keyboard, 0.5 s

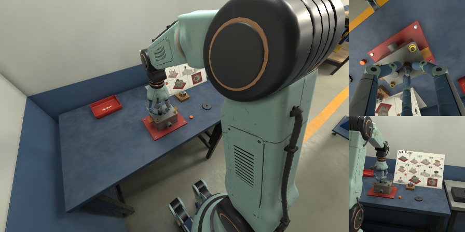R -70 451 425, -1 100 -1, -89 -1 45, 29, tips 0 -22 146, 19 11 145, -20 11 146. Camera 554, 0 76 65, 100 0 0

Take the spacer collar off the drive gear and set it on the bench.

> f6 x2 thumb 0 5 0 index -5 -3 1 middle 4 -2 0
